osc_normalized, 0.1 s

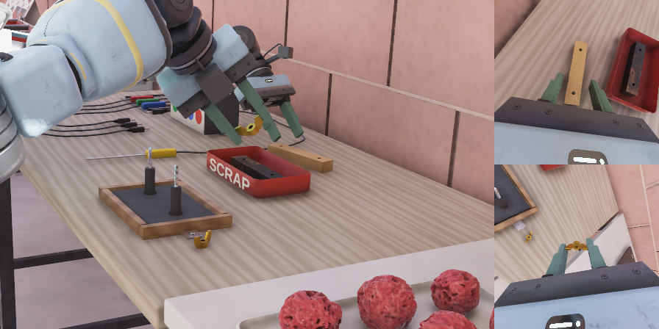R 554 -237 186, 60 29 -74, 78 -2 63, 36. L 715 259 52, 36 -60 -71, -85 -52 0, 50. Base. Camera 387 -1215 415, 16 95 -28, 99 -16 4

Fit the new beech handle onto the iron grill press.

[0.000, 0.000, 0.000, 0.000, 0.000, 0.000, 0.51, 0.021, -0.030, -0.029, 0.000, 0.000, 0.000, 0.09, 0.000, 0.000, 0.000]
